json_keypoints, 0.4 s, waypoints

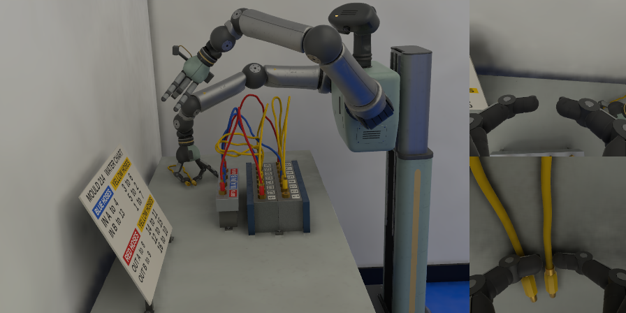R 677 -100 1, -7 8 -99, -95 -32 4, 9, tips 0 -14 127, 23 102 129, 0 12 131, -23 102 129. L 678 223 402, 70 -12 -70, -5 -99 12, 17, tips 0 18 129, 23 -102 129, 0 -17 131, -23 -102 130. Base. Camera 459 1930 726, 2 -95 -30, -100 -1 -5
{"right": {"points": [685.1, -109.5, 120.5, 691.0, -95.2, 0.6, 663.4, -104.6, 1.7], "thumb": [0.0, -14.4, 127.3], "index": [23.0, 102.4, 129.0], "middle": [0.0, 12.5, 130.7], "ring": [-23.0, 102.1, 129.3]}, "left": {"points": [593.7, 237.9, 486.5, 676.6, 204.9, 404.2, 678.6, 241.5, 399.7], "thumb": [0.0, 17.8, 128.7], "index": [23.0, -102.4, 129.3], "middle": [0.0, -16.8, 130.6], "ring": [-23.0, -102.2, 129.6]}, "base": [0.0, 0.0, 0.000]}

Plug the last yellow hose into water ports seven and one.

{"right": {"points": [683.4, -109.7, 114.7, 685.6, -96.7, -5.2, 661.8, -104.8, -3.9], "thumb": [0.0, -17.7, 129.2], "index": [23.0, 102.9, 128.9], "middle": [0.0, 4.7, 130.8], "ring": [-23.0, 101.9, 129.3]}, "left": {"points": [593.8, 237.7, 486.7, 676.7, 204.7, 404.3, 678.7, 241.6, 399.9], "thumb": [0.0, 18.8, 128.9], "index": [23.0, -102.9, 129.5], "middle": [0.0, -16.1, 131.1], "ring": [-23.0, -102.8, 129.3]}, "base": [0.1, 0.0, 0.000]}
